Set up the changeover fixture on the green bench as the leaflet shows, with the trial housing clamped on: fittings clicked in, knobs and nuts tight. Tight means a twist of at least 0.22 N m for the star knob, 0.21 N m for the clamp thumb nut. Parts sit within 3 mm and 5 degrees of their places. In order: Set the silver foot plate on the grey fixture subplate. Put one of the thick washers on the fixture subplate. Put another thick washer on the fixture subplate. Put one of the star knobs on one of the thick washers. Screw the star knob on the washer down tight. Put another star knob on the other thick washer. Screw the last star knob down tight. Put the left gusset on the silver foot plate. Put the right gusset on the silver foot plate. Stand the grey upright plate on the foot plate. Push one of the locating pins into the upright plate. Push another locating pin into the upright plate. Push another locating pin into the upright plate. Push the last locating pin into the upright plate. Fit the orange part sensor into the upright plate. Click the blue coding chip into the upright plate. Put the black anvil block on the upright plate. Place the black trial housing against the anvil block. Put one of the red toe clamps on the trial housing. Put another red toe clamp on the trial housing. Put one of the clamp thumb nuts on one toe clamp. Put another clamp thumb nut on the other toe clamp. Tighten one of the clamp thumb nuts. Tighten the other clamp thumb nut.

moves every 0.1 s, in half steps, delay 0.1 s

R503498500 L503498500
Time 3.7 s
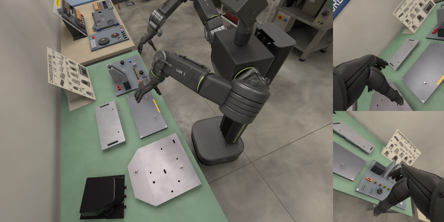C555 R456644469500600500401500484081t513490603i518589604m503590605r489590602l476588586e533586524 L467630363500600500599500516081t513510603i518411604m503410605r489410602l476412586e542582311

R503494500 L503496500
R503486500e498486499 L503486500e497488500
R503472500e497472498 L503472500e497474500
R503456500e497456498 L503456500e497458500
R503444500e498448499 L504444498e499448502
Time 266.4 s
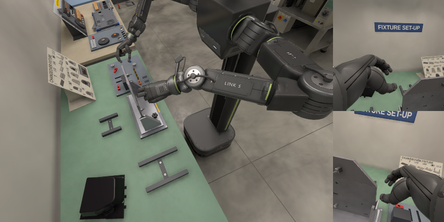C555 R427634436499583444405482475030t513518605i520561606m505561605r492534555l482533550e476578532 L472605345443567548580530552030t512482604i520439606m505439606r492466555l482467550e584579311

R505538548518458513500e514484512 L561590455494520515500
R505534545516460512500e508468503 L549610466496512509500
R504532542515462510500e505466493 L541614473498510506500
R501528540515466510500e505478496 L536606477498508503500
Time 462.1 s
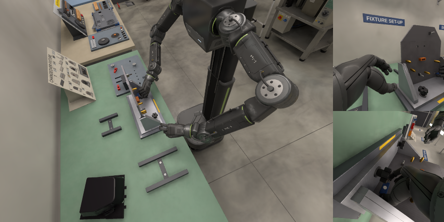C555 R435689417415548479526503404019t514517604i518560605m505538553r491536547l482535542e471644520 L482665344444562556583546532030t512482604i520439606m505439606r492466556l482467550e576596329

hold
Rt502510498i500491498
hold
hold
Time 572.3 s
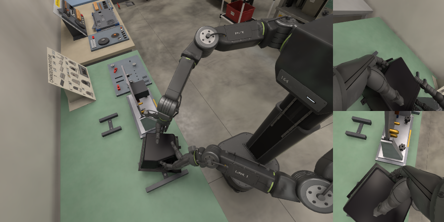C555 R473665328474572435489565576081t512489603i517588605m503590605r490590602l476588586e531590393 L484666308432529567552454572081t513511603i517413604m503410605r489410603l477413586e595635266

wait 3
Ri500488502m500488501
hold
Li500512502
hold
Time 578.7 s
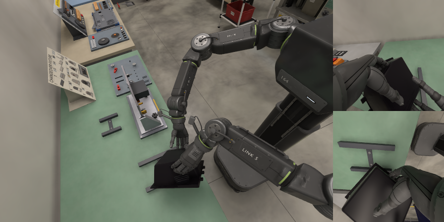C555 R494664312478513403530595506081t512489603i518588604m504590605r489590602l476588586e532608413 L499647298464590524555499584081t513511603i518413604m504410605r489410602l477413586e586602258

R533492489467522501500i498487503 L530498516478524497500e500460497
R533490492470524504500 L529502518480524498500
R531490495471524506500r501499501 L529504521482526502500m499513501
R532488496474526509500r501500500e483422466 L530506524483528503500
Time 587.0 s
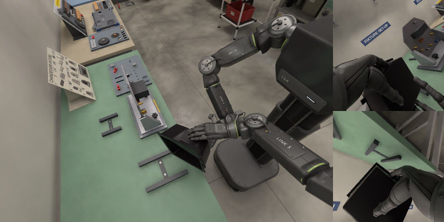C555 R517666324421446470471576441081t512489603i518588604m503590605r489590602l476588586e543636412 L519644320446584504584554493081t513511603i518412605m503410605r489410602l477413586e590591252

Ri499487503 L501514506 B506484443
R497492505 B507482434
B507480428
Rm499482501 Lm500512502 B507479425
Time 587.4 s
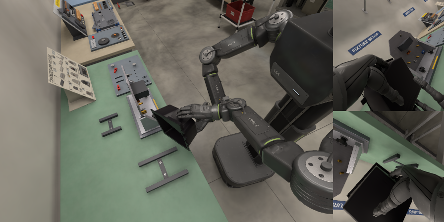C555 R507667351417446483462575447081t512489603i518588604m504590605r489590602l476588586e548636433 L509644346448584512582554479081t513511603i518412605m503411605r489410602l477413586e568591268

B507479426
B507480429
B507481435
Rm498483501 B506484443
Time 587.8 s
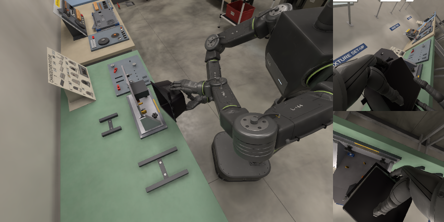C555 R502667388416446502451575456081t512489603i518588605m504590605r489590602l476588586e561636459 L503644383452584523575554462081t513511603i518412605m503410605r489410602l477413586e544591294

B505487453
B504491466
B502495480
hold
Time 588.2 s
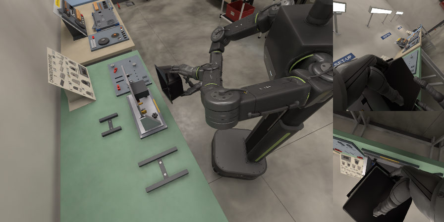C555 R504667413417446514445575464081t512489603i518588605m503590605r489590602l476588586e571636475 L504644409455584530569553451081t513511603i518412605m503410605r489410602l477413586e531591313

hold
L503512492
hold
hold
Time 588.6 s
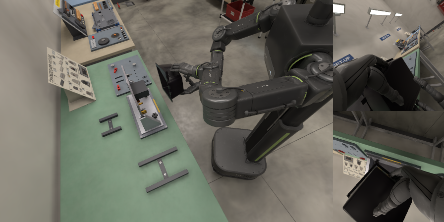C555 R504667415417446515445575465081t512489603i518588605m503590605r489590602l476588586e573636476 L504644409456584531568554451081t513511603i518412605m503410605r489410602l477413586e530591315

hold
Lm500512501
hold
hold
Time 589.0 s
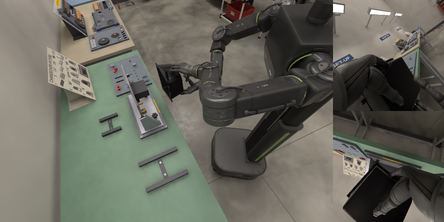C555 R504667415417446515445575464081t512489603i518588605m503590605r489590602l476588586e573636476 L504644410456584530568554451081t513511603i518412605m503410605r489410602l477413586e530591315

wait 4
Rm499483502
hold
hold
hold
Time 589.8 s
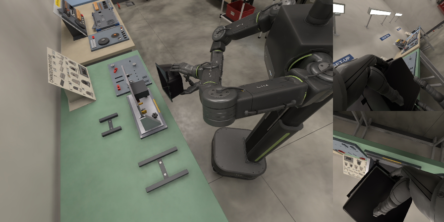C555 R504667415417446515445575465081t512489603i518588605m503590605r489590602l476588586e573636476 L504644410456584531568554451081t513511603i518412605m503410605r489410602l477413586e530591315

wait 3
Ri498488502
hold
Rm499483501
Ri499488503
hold
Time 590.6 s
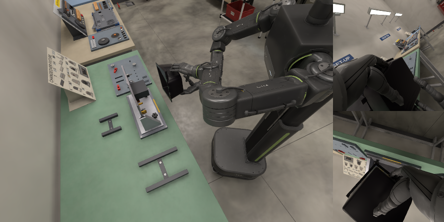C555 R504667415417446515445575464081t512489603i517588604m503590605r489590602l476588586e573636476 L504644410456584531568554451081t513511603i518412605m504410605r489410602l477413586e530591315

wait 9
Rm499484501 Lm500511502
hold
hold
hold
hold
hold
hold
hold
Ri500488503
Lm499512501
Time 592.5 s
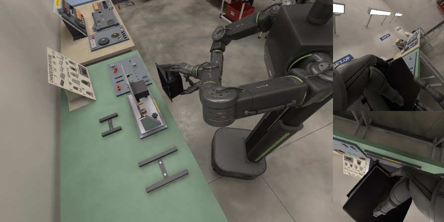C555 R504667415417446515445575465081t512489603i517588604m503590605r489590602l476588586e573636476 L504644410456584531568554451081t513511603i518412605m503410605r489410602l477413586e530591315

hold
hold
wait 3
Ri499487502
Lm500511501
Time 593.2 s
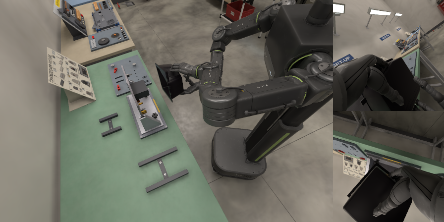C555 R504667415417446515445575465081t512489603i518588605m503590605r489590602l476588586e573636476 L504644410456584531568554451081t513511603i517412605m503411605r489410602l477413586e530591315

hold
Ri498488503
Lm500511502
hold
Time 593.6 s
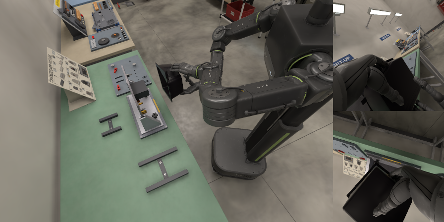C555 R504667415417446515445575464081t512489603i518588604m503590605r489590602l476588586e573636476 L504644410456584531568554451081t513511603i517412605m503410605r489410602l477413586e530591315

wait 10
Li500512502m501512501
Ri499488503
hold
Li499512503
hold
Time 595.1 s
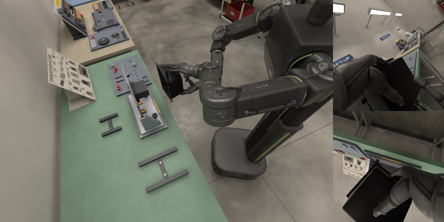C555 R504667415417446515445575465081t512489603i517588605m503590605r489590602l476588586e573636476 L504644410456584531568554451081t513511603i518413604m504411605r489410602l477413586e530591315

Rm499484502 Lm499511502
hold
hold
R499492502499500504500
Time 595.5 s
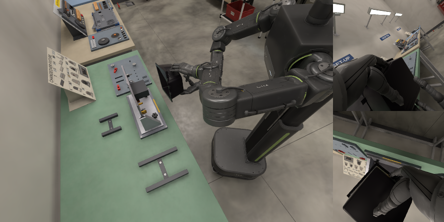C555 R504667415417446515445575465081t512489603i518588605m503590605r489590602l476588586e573636476 L504644410456584531568554451081t513511603i518412605m504410605r489410602l477413586e530591315

hold
hold
Li498512502
Lm499511501
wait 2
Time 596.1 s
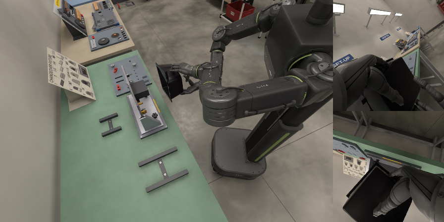C555 R504667415417446515445575465081t512489603i518588604m503590605r489590602l476588586e573636476 L504644410456584530568554451081t513511603i517413604m503411605r489410602l477413586e530591315

Rm499483501
hold
Li500512503
Ri500487502
Lm500510502
hold
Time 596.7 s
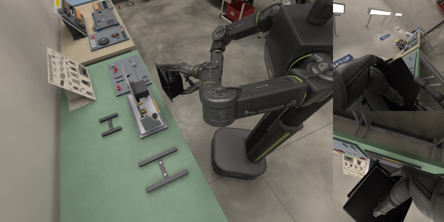C555 R504667415417446514445575465081t512489603i518588605m503589605r489590602l476588586e573636476 L504644410456584531568554451081t513511603i517412604m503411605r489410602l477413586e530591315

hold
Ri499488503
hold
hold
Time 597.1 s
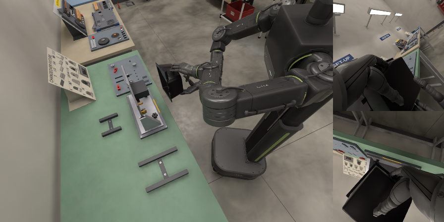C555 R504667415417446514445575465081t512489603i518588604m504589605r489590602l476588586e573636476 L504644410456584531568554451081t513511603i518412604m503410605r489410602l477413586e530591315

hold
hold
hold
Rm498485502 Lm500511501
hold
Ri498488503
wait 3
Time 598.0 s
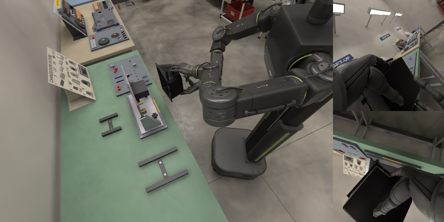C555 R504667415417446515445575465081t512489603i517588604m503590605r489590602l476588586e573636476 L504644410456584530568554451081t513511603i518412605m503410605r489410602l477413586e530591315

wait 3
Rm499483501
hold
hold
Ri500487502m500484501
hold
R492490497 L496512492
R478488489e501510488 L480512486m500510502
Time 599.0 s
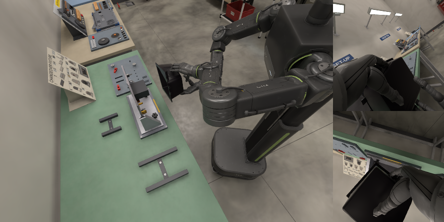C555 R504667415417446514445575465081t512489603i518587604m504589605r489590602l476588586e573636476 L504644410456584531568554451081t513511603i518412605m503410605r489410602l477413586e530591315

R461488482i499488503e497514480 L465510477497498493500
R450488477498498503500 L454510472
R444488475 L446510469497496493500m500511502
R440486474499498502500 L444508468
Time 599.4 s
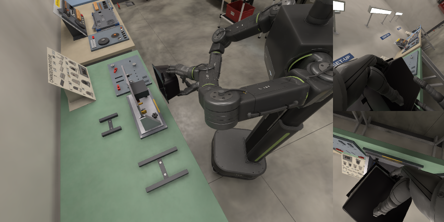C555 R498666412417446514445575464081t512489603i518588604m504590605r489590602l476588586e572638473 L498644407456585531569553451081t513511603i518412604m504410605r489410602l477413586e531591312

R440486474499498502500m498484502 L443508469
R441486476i498488503 L445508471496496495500e504494488
R443488477 L446510472e503492492
R443488477 L446510472m499511501e503490492
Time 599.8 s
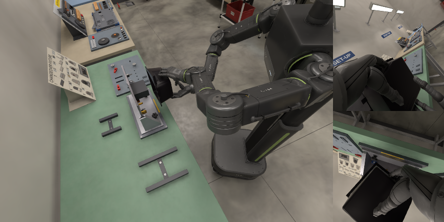C555 R488666408417446513446576464081t512489603i518588604m503590605r489590602l476588586e568637467 L488643402456585530570553452081t513511603i518412605m504410605r489410602l477413586e532590308

R445490478 L448512473e503494492
R443488479 L447510475
R445488481 L450510474
R449488481m499483501 L453512476
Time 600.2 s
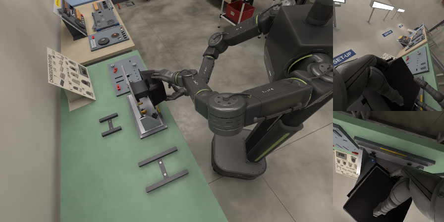C555 R479666404417446513446576464081t512489603i517588604m503590605r489590602l476588586e564637461 L479643399456585530570553452081t513511603i518412605m503410605r489410602l477413586e533589307

R462490485 L465512480
hold
R490490497 L493512493
hold
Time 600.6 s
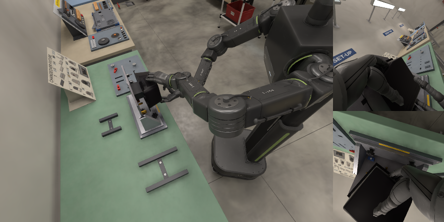C555 R473666401417447513446576464081t512489603i517588605m503590605r489590602l476588586e562637455 L473643396456585530570553452081t513511603i518412605m503410605r489410602l477413586e533590306

hold
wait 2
Ri500488502
hold
hold
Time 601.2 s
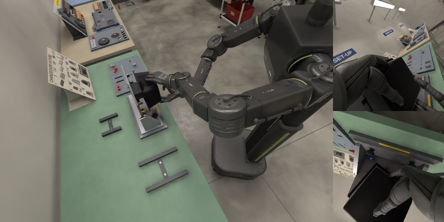C555 R473666401416447513446576464081t512489603i517588605m503590605r489590602l476588586e562636455 L473643396456585529570553452081t513511603i518412605m503410605r489410602l477413586e533590306

hold
Ri499488503
hold
hold
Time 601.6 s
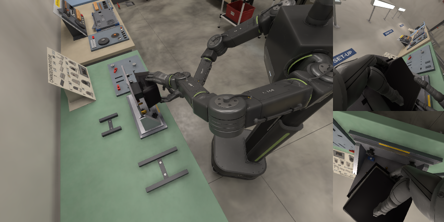C555 R473666401416447513446576464081t512489603i518587604m503589605r489590602l476588586e562636455 L473643396456585530570553452081t513511603i518412605m503411605r489410602l477413586e533590306

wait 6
Lm500510501
Rm499484502
hold
Rm499485502 Lm500510502
hold
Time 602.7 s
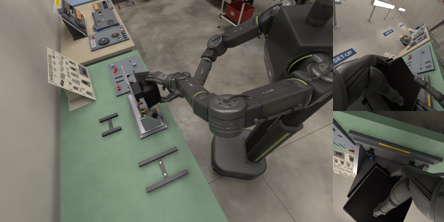C555 R473666401416447513446576464081t512489603i518588605m503590605r489590602l476588586e562636455 L473643396456585530570553452081t513511603i518412605m503411605r489410602l477413586e533590306

hold
hold
hold
Rm499484501
hold
Lm500510501
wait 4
Ri498488502
hold
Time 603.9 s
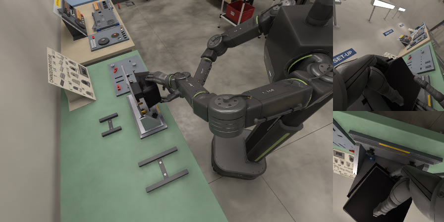C555 R473666401416447513446576464081t512489603i518588605m503590605r489590602l476588586e562636455 L473643396456585529570553452081t513511603i518412605m504410605r489410602l477413586e533590306

hold
hold
Rm499485501
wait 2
Ri499488503
hold
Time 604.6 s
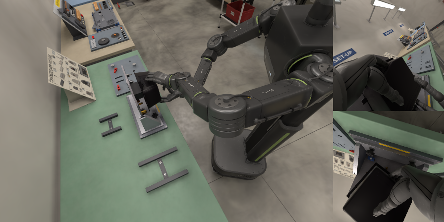C555 R473666401416447513446576464081t512489603i517587604m503589605r489590602l476588586e562636455 L473643396456585530570553452081t513511603i518412605m504410605r489410602l477413586e533590306

hold
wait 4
Ri500488503
hold
hold
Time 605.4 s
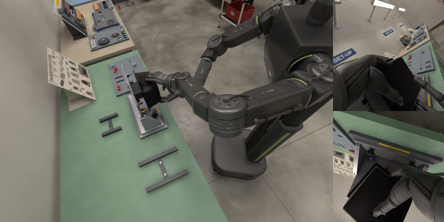C555 R473666401416447513446576464081t512489603i518588605m503590605r489590602l476588586e562636455 L473643396456585529570553452081t513511603i518412605m504410605r489410602l477413586e533590306

Rm499485502 Lm499509501
hold
hold
Ri499488502
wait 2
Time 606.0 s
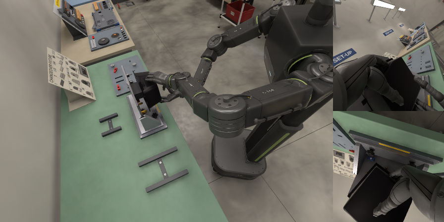C555 R473666401416447513446576464081t512489603i518588604m504590605r489590602l476588586e562636455 L473643396456585529570553452081t513511603i517412605m503410605r489410602l477413586e533590306

Ri498488503
hold
hold
hold
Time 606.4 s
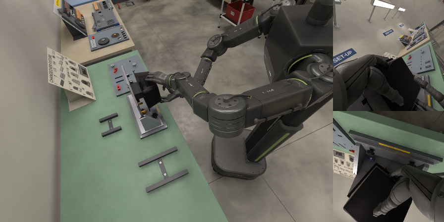C555 R473666401416447513446576464081t512489603i517588605m503590605r489590602l476588586e562636455 L473643396456585529570553452081t513511603i517412605m503410605r489410602l477413586e533590306

hold
Rm499484501
hold
Lm500509501
Lm500509502
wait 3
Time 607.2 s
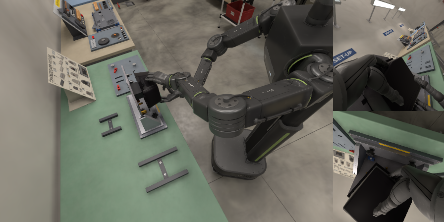C555 R473666401416447513446576464081t512489603i517588605m503590605r489590602l476588586e562636455 L473643396456585529570553452081t513511603i518412605m503410605r489410602l477413586e533590306

Lm500509501
hold
Ri499488502
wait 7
Ri500488503
hold
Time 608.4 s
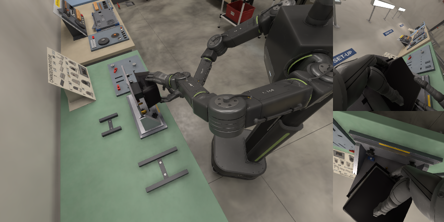C555 R473666401416447513446576464081t512489603i517587604m503589605r489590602l476588586e562636455 L473643396456585530570553452081t513511603i518412605m503410605r489410602l477413586e533590306

hold
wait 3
Ri499488503
hold
hold
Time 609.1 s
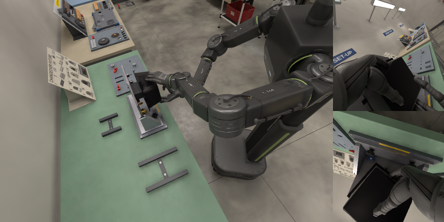C555 R473666401416447513446576464081t512489603i518588605m504590605r489590602l476588586e562636455 L473643396456585529570553452081t513511603i518412605m503410605r489410602l477413586e533590306

Ri498488502
hold
hold
Rm498485502
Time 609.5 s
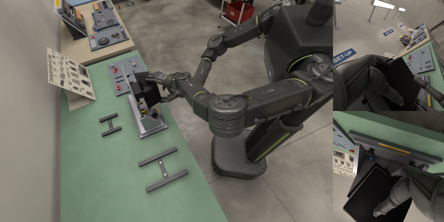C555 R473666401416447513446576464081t512489603i518587604m504589605r489590602l476588586e562636455 L473643396456585529570553452081t513511603i518412605m503410605r489410602l477413586e533590306

hold
hold
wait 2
Ri500488503
Rm499485502
